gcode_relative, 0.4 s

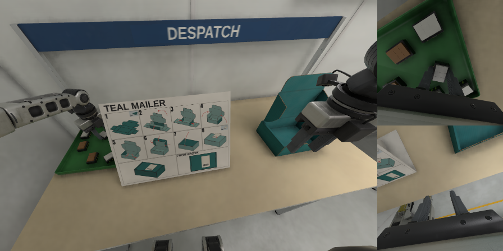R 284 -302 1051, 0 0 -100, -1 -100 0, 48. L 543 386 841, 0 0 -100, 84 -54 0, 33. Base. Head -3 46. Camera 120 -5 1311, 70 -4 -72, -6 -100 0

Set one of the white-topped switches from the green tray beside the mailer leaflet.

T2 G91 G1 X-15.1 Y-3.0 Z50.9 A0.0 B0.0 C-0.5 S20.1
